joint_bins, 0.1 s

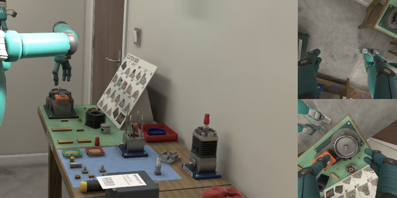R joints 97 13 -65 66 83 -96 35, 471 99 143, 3 0 -100, 81 59 3, 84, tips 0 -52 146, 12 50 147, -12 49 146. L joints 19 124 2 111 -53 90 -66, 308 407 303, 0 0 -100, 0 -100 0, 126, tips 0 75 145, 12 -74 147, -12 -74 147. Torso joints 487. Base. Camera -516 -1712 544, 63 75 -22, 77 -63 6

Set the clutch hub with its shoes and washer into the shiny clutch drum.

124 133 127 125 126 132 102 170 128 128 128 128 128 128 128 128 128 130 127 127 128 128 129 128 255 128 128 128 128 128 128 128 128 128 128 128 128 128
